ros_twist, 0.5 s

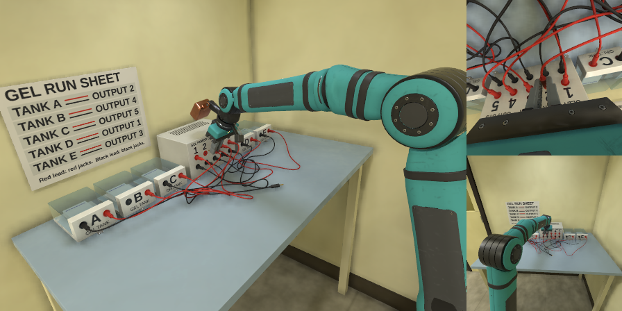R 807 -315 108, 49 -10 -87, 20 98 0, 11. Camera 258 506 505, 46 -80 -40, -88 -47 -7

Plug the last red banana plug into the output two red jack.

twist: {linear: {x: 0.040, y: -0.008, z: -0.017}, angular: {x: 0.00, y: 0.00, z: 0.00}}
gripper: {position: 0.000}
